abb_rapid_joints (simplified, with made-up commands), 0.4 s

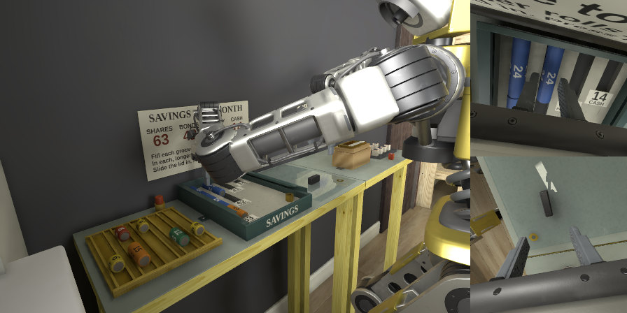R joints 110 41 -110 126 -81 76 -3, 336 -127 914, 0 0 -100, 100 -10 0, 61. L joints 64 29 -57 78 61 -99 32, 541 178 855, 8 -2 -100, -12 -99 1, 29. Torso joints 361. Base. Camera -47 670 1125, 68 -69 -25, -72 -69 -5
T_ROB_R: MoveAbsJ [109.5,40.6,-109.5,125.9,-81.4,76.2,-2.8], v10, fine, tool0;
T_ROB_R: g_MoveTo 61.0;
T_ROB_L: MoveAbsJ [63.8,28.5,-56.8,78.4,60.8,-99.3,32.5], v10, fine, tool0;
T_ROB_L: g_MoveTo 29.3;
Set_torso [361.4];
Set_base [0.0,0.0,0.0];

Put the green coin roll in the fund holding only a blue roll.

T_ROB_L: MoveAbsJ [62.6,41.1,-53.2,91.2,67.0,-103.3,32.7], v200, fine, tool0;
T_ROB_L: g_MoveTo 32.3;
Set_base [-0.2,0.0,0.0];
